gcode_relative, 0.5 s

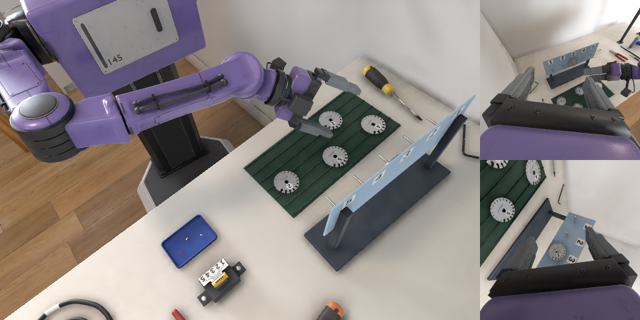R 516 273 982, 52 72 -46, -6 57 82, 94. L 412 462 1183, 85 -31 -41, -42 -89 -19, 94. Camera 821 -79 1518, -50 20 -84, 51 85 -10

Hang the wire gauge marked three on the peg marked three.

M2
